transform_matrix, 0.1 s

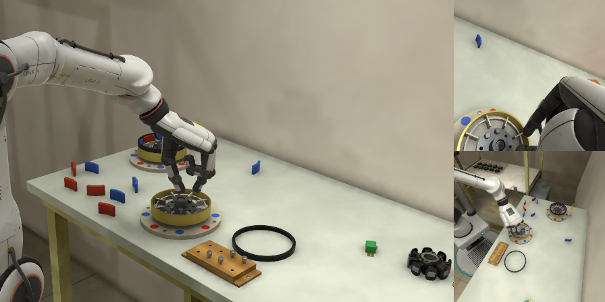R 500 258 950, 0 0 -100, 99 -16 0, 5, tips 21 48 176, 22 86 178, 9 63 101, -14 58 88, -31 56 80. Base. Camera 12 -907 1544, 41 83 -37, 90 -43 4
matrix: 0.163 0.987 0.005 0.500 0.987 -0.163 -0.001 0.258 0.000 0.005 -1.000 0.950; gripper: 0.005; thumb: 0.021 0.048 0.176; index: 0.022 0.086 0.178; middle: 0.009 0.063 0.101; ring: -0.014 0.058 0.088; little: -0.031 0.056 0.080
base: 0.000 0.000 0.000

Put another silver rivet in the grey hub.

matrix: -0.001 1.000 0.004 0.495 1.000 0.001 -0.001 0.219 -0.001 0.004 -1.000 0.951; thumb: 0.022 0.048 0.176; index: 0.023 0.085 0.178; middle: 0.009 0.062 0.104; ring: -0.014 0.058 0.091; little: -0.030 0.056 0.082
